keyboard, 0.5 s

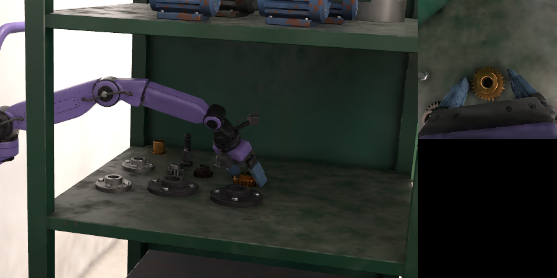R 127 514 1763, 45 80 40, 67 0 -74, 88. Camera 1514, 1 23 97, 100 -5 0

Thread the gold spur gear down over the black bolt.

> r5 x32
